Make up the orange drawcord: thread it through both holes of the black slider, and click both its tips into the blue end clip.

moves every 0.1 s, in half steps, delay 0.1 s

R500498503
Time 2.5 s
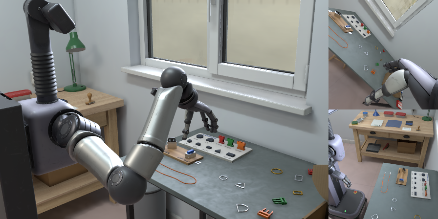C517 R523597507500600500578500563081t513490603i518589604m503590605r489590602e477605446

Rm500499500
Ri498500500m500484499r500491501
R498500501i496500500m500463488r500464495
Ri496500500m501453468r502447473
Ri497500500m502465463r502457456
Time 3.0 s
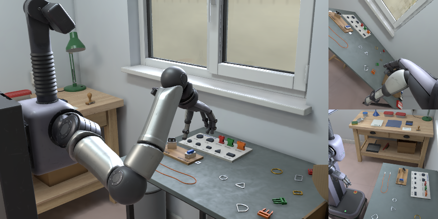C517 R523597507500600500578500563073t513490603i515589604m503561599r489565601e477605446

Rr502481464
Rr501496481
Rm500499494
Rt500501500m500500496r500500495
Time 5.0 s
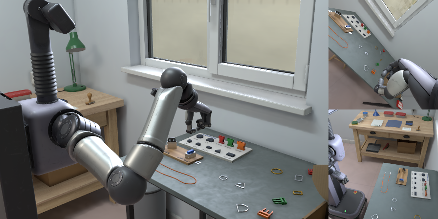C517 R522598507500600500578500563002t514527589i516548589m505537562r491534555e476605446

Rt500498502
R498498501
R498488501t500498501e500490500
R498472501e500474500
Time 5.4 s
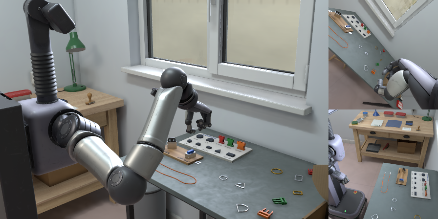C517 R522598507500600500578500563006t514526591i515553591m505536562r491534555e476605446

R500452503e503456500
R498444504e504450502
R500444503e501448502
R498442501e501446502
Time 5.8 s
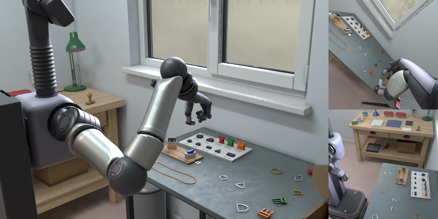C517 R522590507500600500578500563007t514525590i515554591m505536562r491534555e477599446

R498444501e500446500
R498448501e500450500
R500462503e496460498
R500478503e493474497
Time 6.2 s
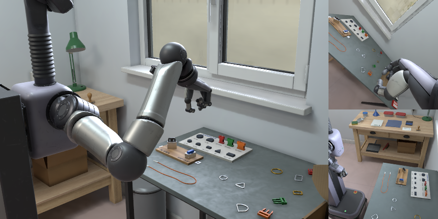C517 R522581507500600500578500563007t514525590i515554591m505536562r491534555e477590446

hold
hold
hold
hold
B500500501
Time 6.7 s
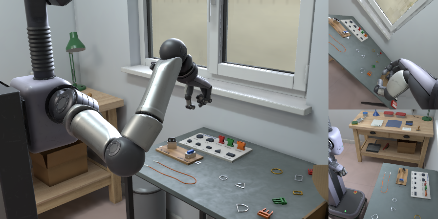C517 R522579507500600500578500563007t514525590i515554591m505536562r491534555e476587446

B500501506
B501503516
B502505528
B503506539
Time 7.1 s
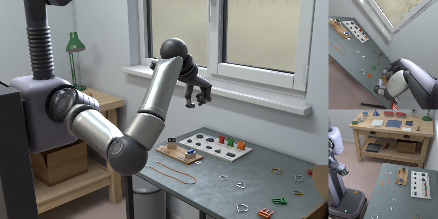C517 R522579511500600501576500565007t514525590i515554591m505536562r491534555e478587448

B503507548
B503509557
B503511565
B504512572
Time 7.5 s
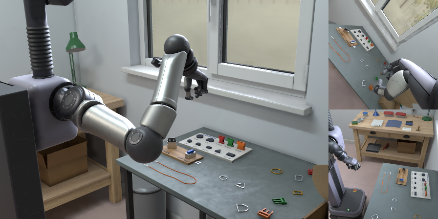C517 R522579533500600500565500576007t514525590i515554591m505536562r491534555e486587463

B504512576
B504513579
B504513581
B504513582
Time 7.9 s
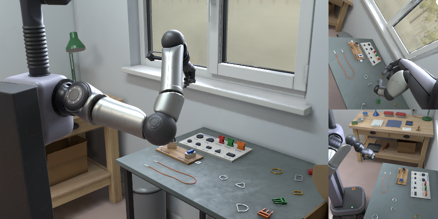C517 R514579566500600500547500588007t514525590i515554591m505536562r491534555e495587488

B504513580
B504513577
B504512572
B504510566
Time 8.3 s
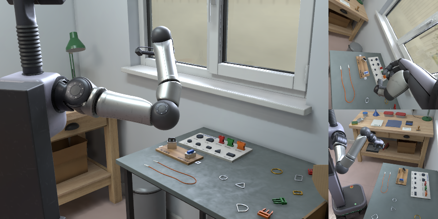C517 R499579597500600500525500597007t514525590i515554591m505536562r491534555e498587517

B503509559
B502508550
B502507540
B502505530
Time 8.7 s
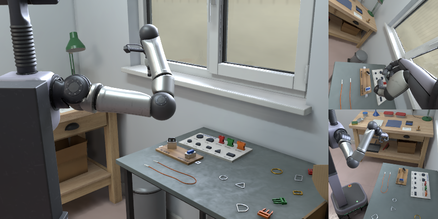C517 R482579618500600500508500600007t514525590i515554591m505536562r491534555e495587542

B501503519
hold
hold
hold
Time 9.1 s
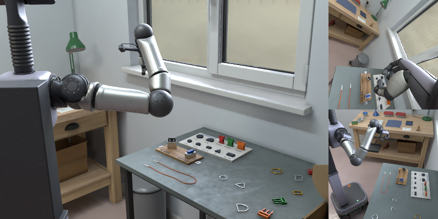C517 R479579621500600500504500600007t514525590i515554591m505536562r491534555e494587546

hold
hold
hold
hold
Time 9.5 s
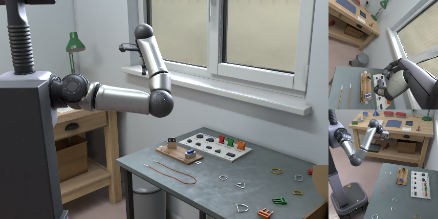C517 R479579621500600500504500600007t514525590i515554591m505536562r491534555e495587546

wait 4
R498500504500502500500
R497504509498504501500
R495510521496510501500
R491516533496518501500
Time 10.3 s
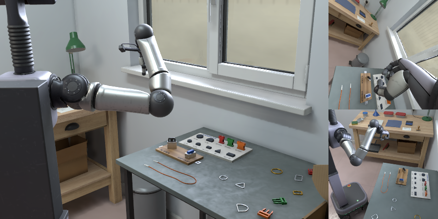C517 R479580622499600500506500600007t514525590i515554591m505536562r491534555e495586546

R489524547496526501500
R487534558496532501500
R485546569494538499500
R482556576496542498500
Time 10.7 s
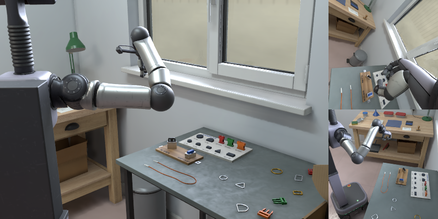C517 R477585631499600496524504597007t514525590i515554591m505536562r491534555e495581551

R481568581499546496500
R481580584504548492500
R482590583508548490500
R482602579514546488500e489452564
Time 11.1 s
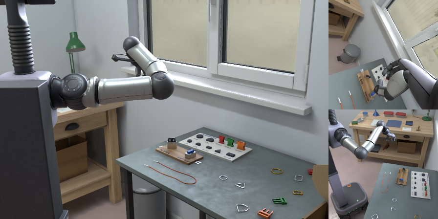C517 R475598645501600496549503587007t514525590i515554591m505536562r491534555e495573560

R483610573520542486500e484448567
R486616564526536484500e477448572
R488622552529528485500e472452575
R489626540530520487500e467458579
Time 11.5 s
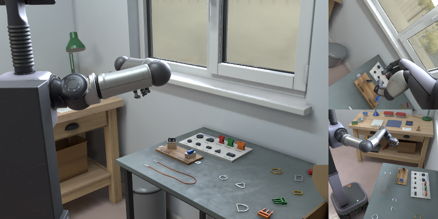C517 R473618657510599507567488573007t514525590i515554591m505536562r491534555e492564572

R489628527530512491500e461462581
R492626510528504495500e457466579
R497622495526498502500e452468578
R501614480519494506500e446474577
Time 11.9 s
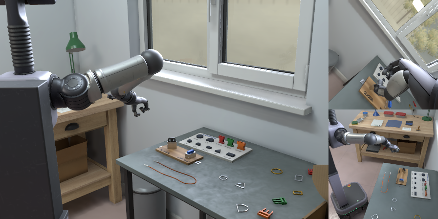C517 R472637661515597521570475567007t514525590i515554591m505536562r491534555e487559583

R506606467512490511500e442480574
R512598455505488514500e442484570
R520588445499488516500e439488567
R530574438493490517500e439490560
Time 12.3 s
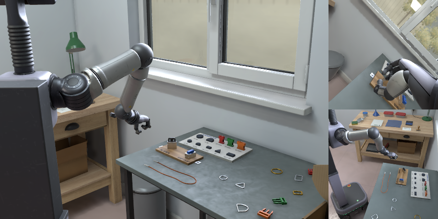C517 R473655656508596528567474569007t514525590i515554591m505536562r491534555e477555596

R535560434487494516500e438496555
R541546433483498514500e439498550
R543534436481502511500e442500546
R546522441480504509500e445504541
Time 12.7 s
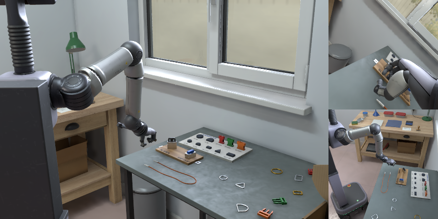C517 R479666644498598521566485574007t514525590i515554591m505536562r491534555e467554606

R544512447480506507500e451504534
R541504454481506504500e458504527
R535500463484506501500e462502522
R531496471487506499500e470504516
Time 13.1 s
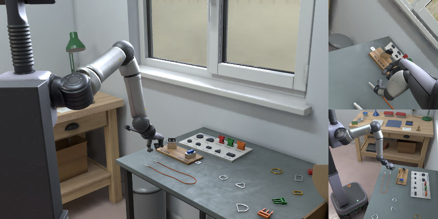C517 R486669635494599510568496573007t514525590i515554591m505536562r491534555e459554612

R522496480492504499500e479504512
R512496486494502499500e486500508
hold
hold
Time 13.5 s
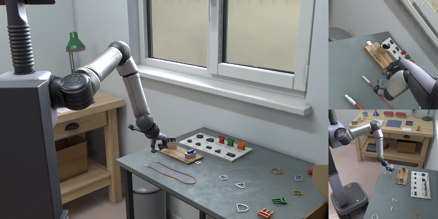C517 R490668632495600505570500572007t514525590i515554591m505536562r491534555e455555614

hold
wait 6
R499518498500502500500
R498536497
R499554496500504500500
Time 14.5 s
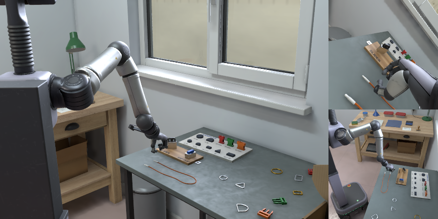C517 R490669632495600505570500571007t514525590i515554591m505536562r491534555e454556614

R499558496
R498550497
R497538500
R497526500
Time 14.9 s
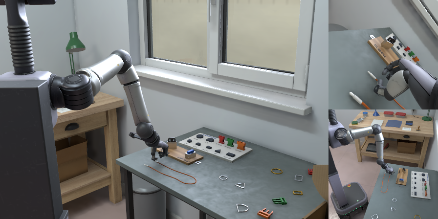C517 R490678631495600505571500570007t514525590i515554591m505536562r491534555e455565616

R497520500
R499512498
hold
hold
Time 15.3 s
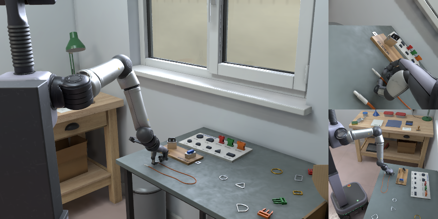C517 R490683631495600505571500570007t514525590i515553591m505536562r491534555e456569617

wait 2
Rt500504500i500496500
Rt500505500
Ri500496500
R497500500i500496500
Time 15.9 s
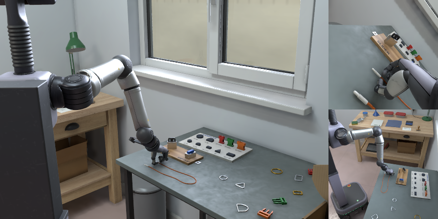C517 R490683631495600505571500570003t514528590i515551591m505536562r491534555e456569617

Rt500502500i500496500
Ri500496500
Rt500503500i500496500
Rt500503500i500496500
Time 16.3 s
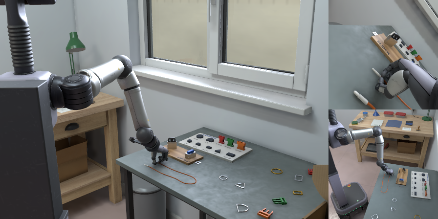C517 R490683631495600505571500570000t515531590i516547591m505536562r491534555e456569617

Rt500504500i500496500
Ri501496500
Rt501504498i501496498m500500499r500500499
hold
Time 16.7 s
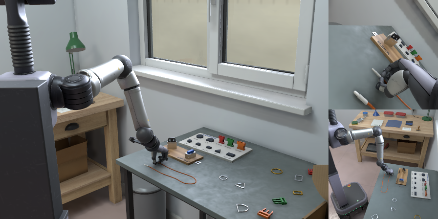C517 R490682631495600505571500570000t514532591i516545592m505536562r491534555e456569617

Rt501505497i501495497m500500498r500500498
hold
Rt501506497i501494497m500500498
Rt501507497r500500499
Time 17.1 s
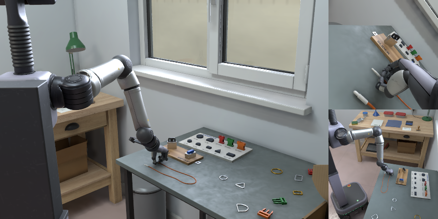C517 R490683631495600505571500570000t515532590i517544592m505536560r491534553e456569617

Rt500507496i500493496
R498494501t500508496i500492496m500500499
R498486501i501492495r500501499
R500472500t501509495i502491495
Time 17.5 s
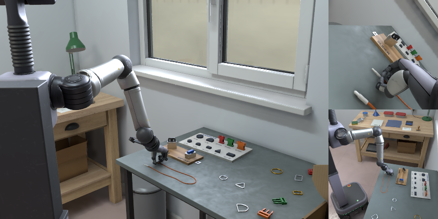C517 R490682631495600505571500570000t515532591i517544592m505536559r491534553e455568617

R499462498t501510494i501491494m500500498r500501498
R499446498t501511494i501490494r500500498
R497430500i502489493m500500497r500500498
R497424500t502512493r500500498
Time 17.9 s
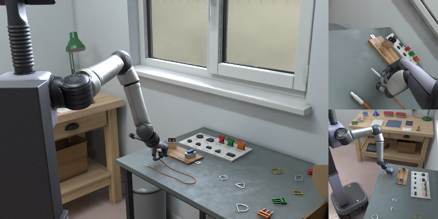C517 R490677631495600505571500570000t514533591i516544592m505536557r491535551e455563616

R499430498t502513493i503488492m500500498r500501498
R499448498t502513492i502488491m500501498
R499470498r500501498
Rm500501498
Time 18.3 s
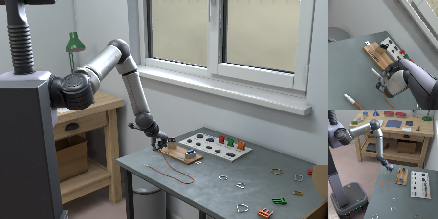C517 R490665631495600505571500570000t514533591i516544592m505537555r491536548e454552613

hold
hold
hold
R504494502502502499500
R518484502e497496500
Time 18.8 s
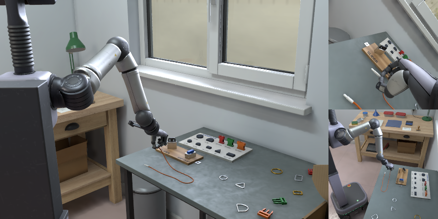C517 R490664631495600505571500570000t514533591i516544592m505538553r491536547e454551613

R544470503504502495500e499488496
R568452504505502494500e503482491
R590434500506502491500e509476484
R609414495508502490500e511472480
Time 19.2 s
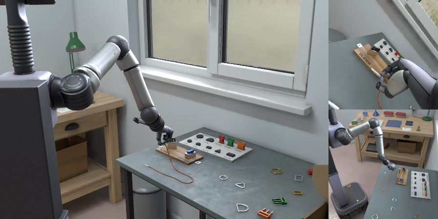C517 R498659632497600507572497569000t514533591i516544592m505538553r491536547e454549612

R623392485510500486500e510470479
R633372471511500485500t502515491i503486490e506472481
R635356452512500482500t503517489i504484488e503476483
R627346431513502481500t503519487i504482486e504480485
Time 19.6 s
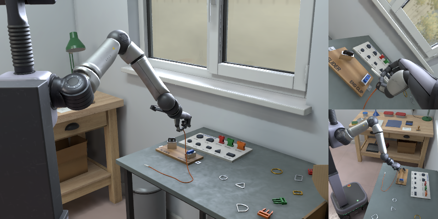C517 R520641629505599513572488569000t514533591i516544592m505538553r491536547e455544608

R617334406515504480500t504521484i505480483e510478479
R605324378517508479500t504522483i505480482e516464464
R587308359517512476500t504523483
R564286368517508476500t504523482i505479481
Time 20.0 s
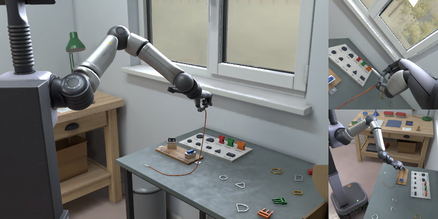C517 R541612613517596521571473565000t514533591i516544592m505538553r491536547e457540605

R534258396516496477500m500500501
R508238424515482480500t505524481i506478480
R486240431513476481500t505524480i506478479
R471268427511478485500t505525480
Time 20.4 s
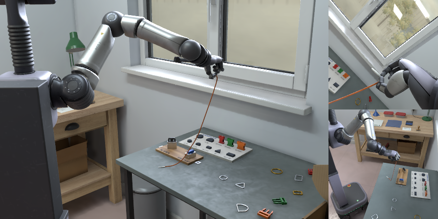C517 R547571597528591531564458564000t514533591i516544592m505538553r491536547e455526592

R466310424509482489500t505525479i506477478m500500499
R465358429509488491500
R471402445505492494500
R480442465504496495500
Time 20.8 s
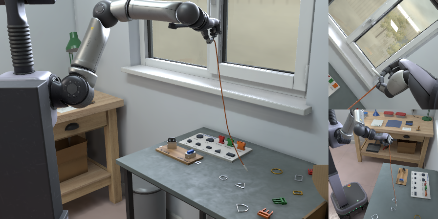C517 R542538583530587540554450568000t514534591i516544592m505538552r491536547e450515578

Rt504522483i505479482
Rt503518487i504482486m500501499r500501498
R498498501t502514491i503486490
Ri503487491r500500499
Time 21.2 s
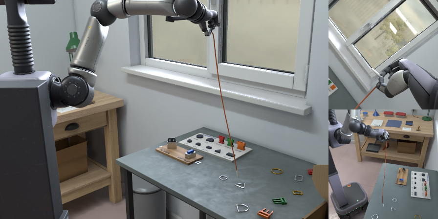C517 R541535581531586540553449568000t514533591i516544592m505538552r491537546e449515576

Rr500500501
Rt502514491m500499501
Rr500500501
hold
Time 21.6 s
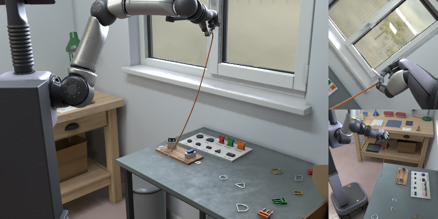C517 R541535581531586540553449568000t514533591i516544592m505538552r491537546e449515576

B500499500
B503493502
B507482504
B512468508
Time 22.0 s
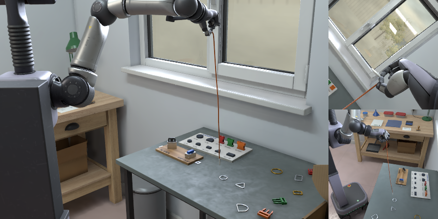C517 R541534582531586541553449568000t514533591i516544592m505538552r491537547e450515576

B516456510
B520447512
B522442513
B522441514
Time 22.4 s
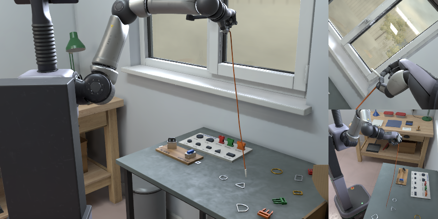C517 R563535595530586542550449570000t514533591i516544592m505538552r491537547e472515586

B521444514
B519450512
B516458510
B512469507
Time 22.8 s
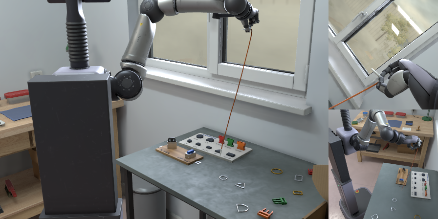C517 R582535608528586543548449571000t514533591i516544592m505538552r491537547e488515595

B507483505
hold
hold
hold
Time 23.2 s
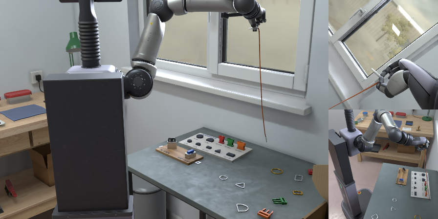C517 R587535613528586543547449572000t514533591i516544592m505538552r491537547e496514600

hold
hold
hold
hold
